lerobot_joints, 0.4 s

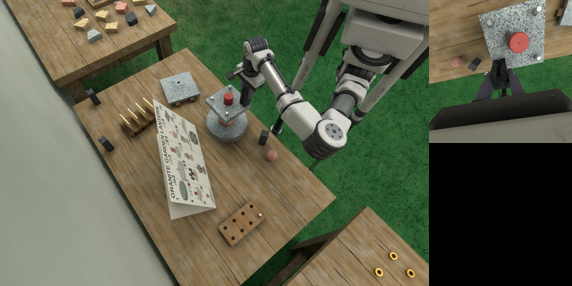R joints 5 98 79 129 -103 -93 -106, 363 -346 259, 0 -1 -100, -48 -87 1, 32. Torso joints 633. Base. Camera 1000 -212 1042, -42 -18 -89, -40 92 0
{"j1.pos": 4.8, "j2.pos": 98.4, "j3.pos": 78.6, "j4.pos": 128.6, "j5.pos": -103.1, "j6.pos": -93.0, "j7.pos": -105.7, "grip.pos": 29, "t1.pos": 632.7, "forward.pos": 0.0, "left.pos": 0.0, "turn_left.pos": 0.0}

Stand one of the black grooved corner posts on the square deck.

{"j1.pos": 4.9, "j2.pos": 98.4, "j3.pos": 78.6, "j4.pos": 128.7, "j5.pos": -103.1, "j6.pos": -93.0, "j7.pos": -105.8, "grip.pos": 47, "t1.pos": 632.7, "forward.pos": -0.1, "left.pos": -0.2, "turn_left.pos": 0.0}
